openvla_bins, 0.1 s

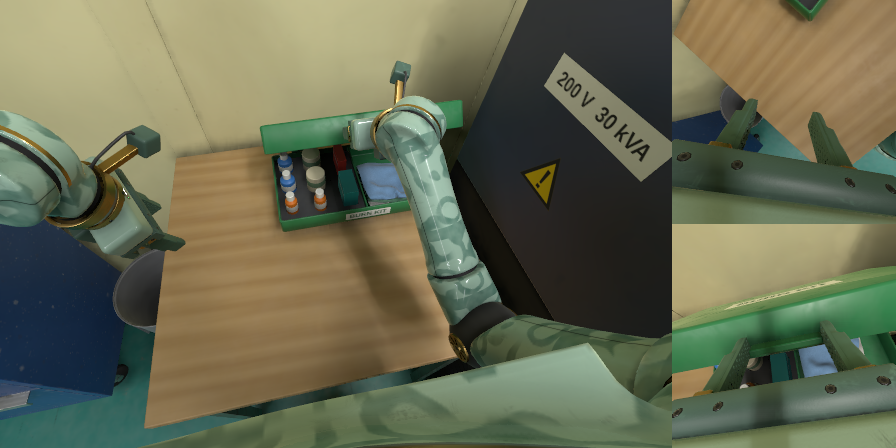R 65 -186 601, -16 -32 93, 98 -17 11, 80. L -256 2 450, 4 22 98, 62 76 -19, 60. Base. Head -11 56. Camera 617, 0 -56 -83

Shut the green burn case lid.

129 134 129 128 128 128 174 128 128 128 128 128 128 138 128 128 128 128 128
